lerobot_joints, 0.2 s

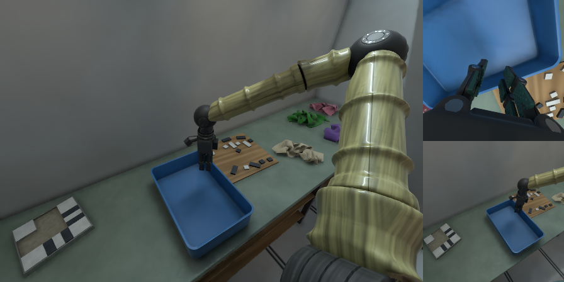R joints 141 56 25 121 -75 -61 -2, 612 -361 151, 1 1 -100, 74 -67 0, 35. Torso joints 662. Base. Camera 122 -51 706, 66 -46 -60, -57 -82 0
{"j1.pos": 140.6, "j2.pos": 56.0, "j3.pos": 25.4, "j4.pos": 120.7, "j5.pos": -75.3, "j6.pos": -60.8, "j7.pos": -2.0, "grip.pos": 31, "t1.pos": 662.4, "forward.pos": 0.0, "left.pos": 0.0, "turn_left.pos": 0.0}

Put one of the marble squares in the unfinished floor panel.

{"j1.pos": 144.5, "j2.pos": 61.6, "j3.pos": 21.8, "j4.pos": 119.3, "j5.pos": -77.3, "j6.pos": -64.3, "j7.pos": -10.0, "grip.pos": 32, "t1.pos": 662.5, "forward.pos": 0.0, "left.pos": 0.0, "turn_left.pos": 0.0}
